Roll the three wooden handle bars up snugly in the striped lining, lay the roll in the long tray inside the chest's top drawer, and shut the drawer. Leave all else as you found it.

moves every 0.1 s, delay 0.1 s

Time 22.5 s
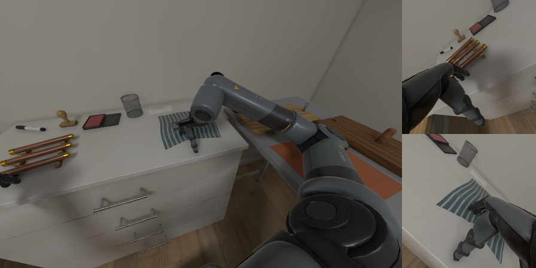C538 R489589344500600499454500589096t517487622i529606624m506607625r482607621e586566316 L373585283500600501546501411096t517513622i529394624m506393625r482393621e385587185 E473538

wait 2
R500500500 L500500500
hold
E510506
E535520
E567538
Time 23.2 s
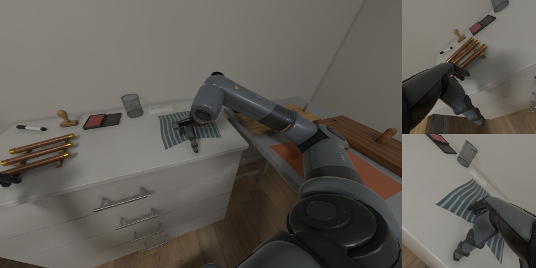C539 R491588344500600499456500590096t517487622i529606624m506607625r482607621e588566314 L374584286500600501544501410096t517513622i529394624m506393625r482393621e385587188 E474539

E591551
E596554
E579545
hold
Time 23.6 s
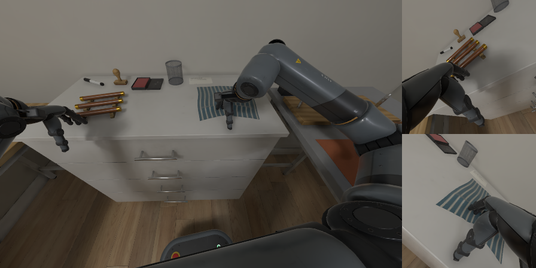C551 R536583342499600500491500600096t517487622i529606624m506607625r482607621e615560279 L406579330500600501509501400096t517513622i529394623m506393625r482393621e380581235 E495551

hold
hold
hold
hold
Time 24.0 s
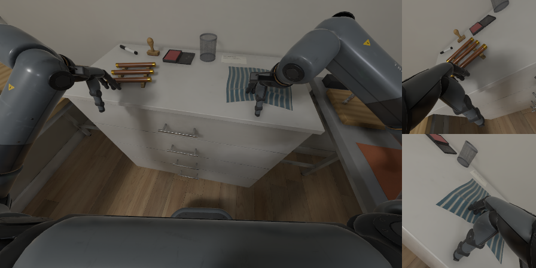C555 R549581338499600500502500600096t517487622i529606624m506607625r482607621e621559267 L418577341500600501497501400096t517513622i529394624m506393625r482393621e382580250 E502555

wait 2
R500499500 L500499500
R500496500e500496500 L500496500e500496500
R500491500e500491500 L500491500e500491500
R500485500e500485500 L500485500e500485500
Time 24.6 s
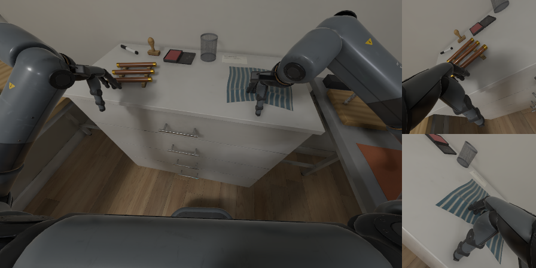C555 R549581338499600500503500600096t517487622i529606624m506607625r482607621e621559267 L418577341500600501497501400096t517513622i529394624m506393625r482393621e382579250 E502555

R500480499e500481500 L500480499e500481500
R500476499e500478501 L500476500e500478501
R500474500e500477501 L500473500e500477502
R500475500e500477501 L500475500e500477502
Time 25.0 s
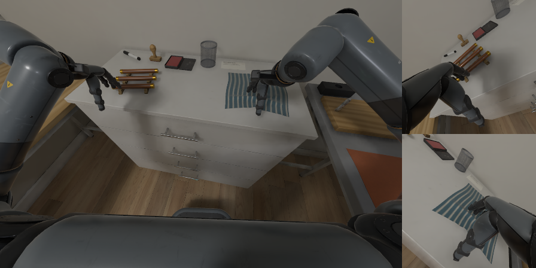C555 R549580338499600500502500600096t517487622i529606624m506607625r482607621e620558267 L418575341500600501497501400096t517513622i529394624m506393625r482393621e382579251 E502555

R500480500e500479500 L500480500e500479499
R500480500e500479500 L500480500e500479499
R500478500e500478500 L500478500e500478500
R500478500e500478500 L500478500e500478500
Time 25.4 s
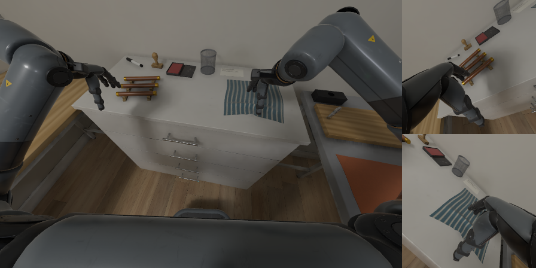C555 R549579338499600500502500600096t517487622i529606624m506607625r482607621e620558267 L418576341500600501497501400096t517513622i529394623m506393625r482393621e382579251 E502555

R500479500e500479500 L500479499e500479499
R500479500e500479500 L500479499e500479499
R500478500e500478500 L500478500e500478500
R500477500e500478500 L500477500e500478501
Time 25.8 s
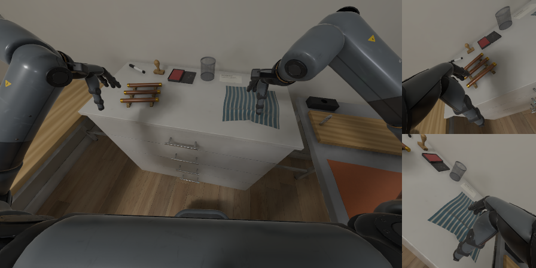C555 R549579338499600500502500600096t517487622i529606624m506607625r482607621e620558267 L418576341500600501497501400096t517513622i529394624m506393625r482393621e382579251 E502555

R500479499e500479499 L500479500e500479500
R500479499e500479499 L500479500e500479500
R500479500e500479500 L500479500e500479500
R500479500e500479500 L500479500e500479500
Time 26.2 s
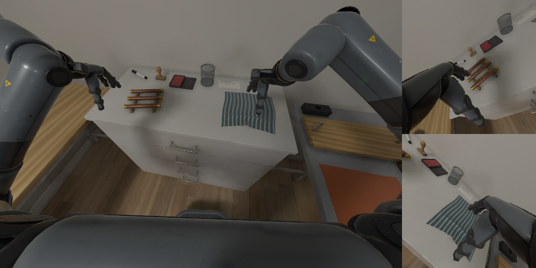C555 R549579338499600500503500600096t517487622i529606624m506607625r482607621e620558267 L418575341500600501497501400096t517513622i529394623m506393625r482393621e382579251 E502555

R500482500e500480499 L500482500e500480499
R500486500e501482498 L500486500e500482497
R500492500e501488498 L500491500e500489497
hold
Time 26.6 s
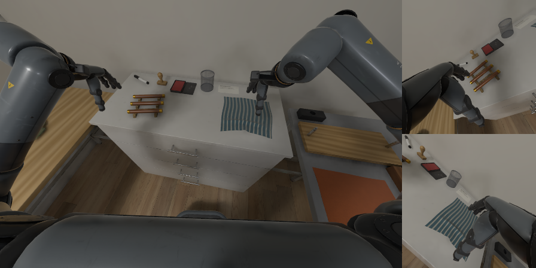C555 R549581338499600500502500600096t517487622i529606623m506607625r482607621e621559267 L418577341500600501497501400096t517513622i529394623m506393625r482393621e382580250 E502555

R500499500
hold
L500499500
hold
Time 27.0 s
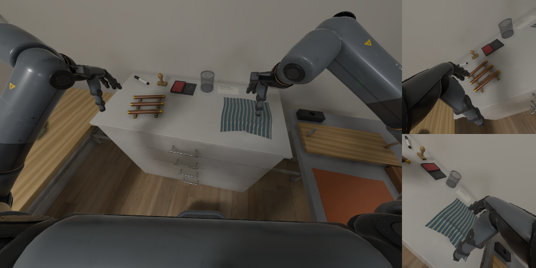C555 R549581338499600500502500600096t517487622i529606623m506607625r482607621e621559267 L418577341500600501497501400096t517513622i529394623m506393625r482393621e382579250 E502555

B501500497
B505500486
B511500468
R502501502 L502501502 B516499453
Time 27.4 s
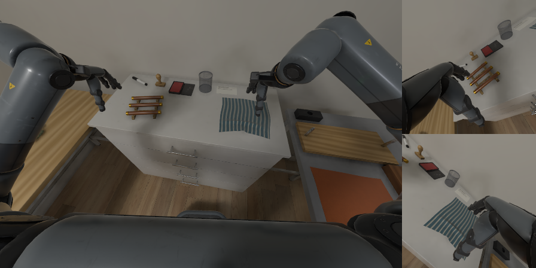C555 R549581338500600500503500600096t517487622i529606623m506607625r482607621e621559268 L418577341500600501497501400096t517513622i529394624m506393625r482393621e382580251 E502555

L504501503 B517499449
R503501501 B515499458
B509500476
L497498497
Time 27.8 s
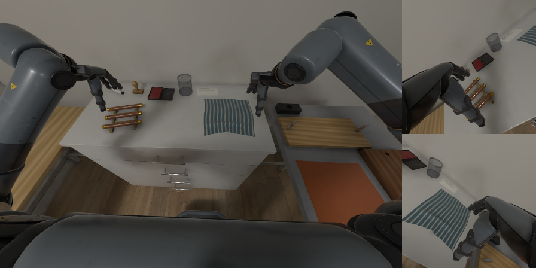C555 R549582338499600499503501600096t517487622i529606623m506607625r482607621e620558265 L419577341500600500497500400096t517513622i529394623m506393625r482393621e381579249 E502555

R496497497 L496499496
hold
hold
hold
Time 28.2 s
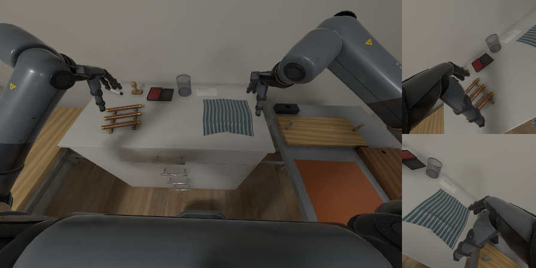C555 R549581338500600500503500600096t517487622i529606623m506607625r482607621e621559267 L419577341500600501497501400096t517513622i529394623m506393625r482393621e382580250 E502555

hold
L499499499
hold
hold
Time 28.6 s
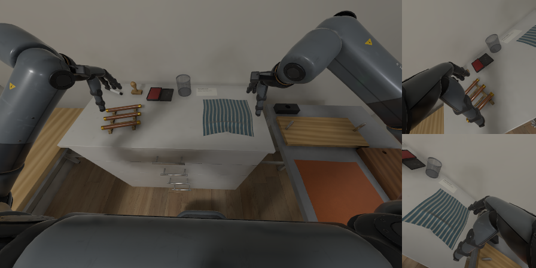C555 R549581338499600500503500600096t517487622i529606623m506607625r482607621e621559267 L418577341500600501497501400096t517513622i529394623m506393625r482393621e382580250 E502555

hold
hold
Lr501508501
Lr503537497
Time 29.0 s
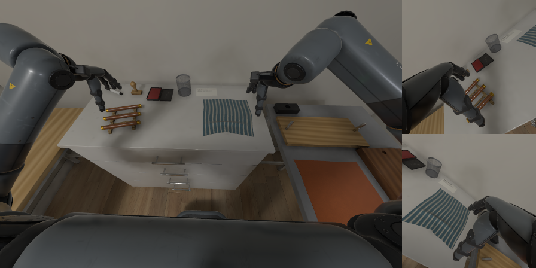C555 R549581338499600500502500600096t517487622i529606623m506607625r482607621e621559267 L418577341500600501497501400096t517513622i529394623m506393625r482395621e382580250 E502555

Lr505562472
Lr504555453
Lr501528452
hold
